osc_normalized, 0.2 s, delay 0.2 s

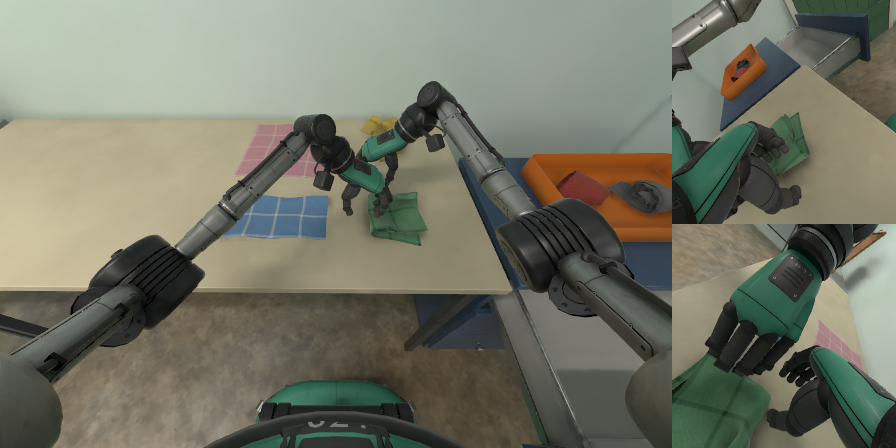R 608 -96 847, -1 -2 -100, 1 100 -2, 47, tips 15 16 125, 21 78 125, 4 78 125, -13 79 122, -28 81 109. L 509 -64 847, -1 1 -100, 0 100 1, 48, tips 15 -15 124, 21 -78 125, 4 -78 125, -13 -79 122, -27 -81 109. Base. Head 0 45. Camera 136 0 1284, 61 0 -79, 0 -100 0

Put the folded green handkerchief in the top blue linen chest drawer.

[0.000, 0.000, 0.000, 0.000, 0.000, 0.000, 0.01, 0.000, 0.000, 0.000, 0.000, 0.000, 0.000, 0.000, 0.000, 0.000, 0.000, 0.000, 0.000, 0.000, 0.000, 0.000, -0.005, -0.017, 0.001, 0.000, 0.000, 0.000, 0.00, 0.000, 0.000, 0.000, 0.000, 0.000, 0.000, 0.000, 0.000, 0.000, 0.000, 0.000, 0.000, 0.000, 0.000, 0.000, 0.000, 0.000, 0.000, 0.000, 0.000]
